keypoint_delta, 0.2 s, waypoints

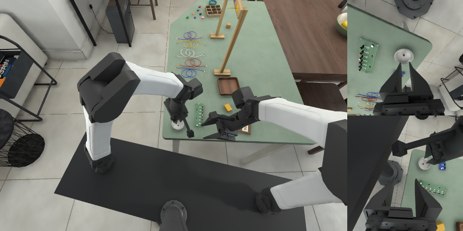R 124 590 227, -56 83 -5, -9 0 100, 52. L 21 664 303, -10 98 16, -90 -2 -44, 20. Camera 726, 0 89 45, 100 0 0

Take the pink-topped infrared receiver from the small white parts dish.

R500500500499500501500500501 L500501500501500500501500500
